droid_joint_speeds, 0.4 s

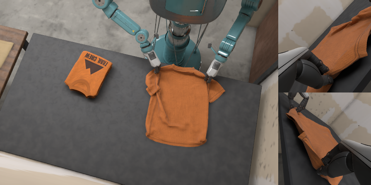R joints 31 42 -81 103 -13 -31 64, 379 -87 27, 21 16 -96, 76 59 26, 0, tips 16 40 126, 22 53 126, 4 48 125. L joints -15 22 -15 108 8 -33 9, 380 203 27, 25 -7 -96, -93 25 -26, 0, tips 16 -36 125, 22 -49 125, 4 -47 124. Torso joints 438. Base. Camera 1003 -26 1528, -30 -8 -95, -21 98 -2

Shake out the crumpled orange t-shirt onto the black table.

[0.01, -0.01, -0.01, -0.01, 0.02, 0.00, -0.01, 1.00, 0.000, 0.000, 0.000, 0.000, 0.000, 0.000, 0.000, 0.000, 0.000, 0.00, 0.00, 0.00, -0.01, 0.00, 0.00, 0.00, 1.00, 0.000, 0.000, 0.000, 0.000, 0.000, 0.000, 0.000, 0.000, 0.000, 0.000, 0.000, 0.000, 0.000]
